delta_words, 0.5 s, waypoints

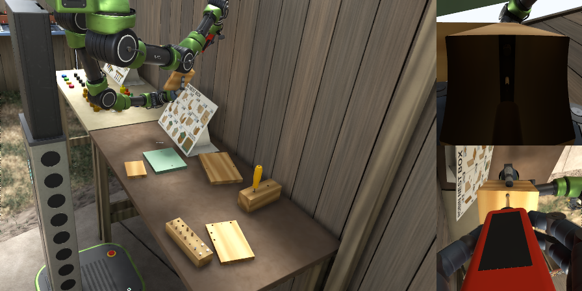R -43 411 1721, -48 87 10, -60 -24 -76, 35, tips 0 -27 144, 12 25 145, -12 25 146. L -128 574 1732, 47 -88 -9, 63 41 -66, 11, tips 0 12 144, 12 -17 146, -12 -15 146. Base. Camera 1781, 5 48 88, 99 -11 0

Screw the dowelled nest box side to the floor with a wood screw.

R left 9 down 15 away 1 tipnear 1 tipleft 1 close 15t500542478i500468487m500467486 L right 6 up 14 near 1 tipaway 1 tipright 1 close 11t500464473i500534481m500532482 B500500500
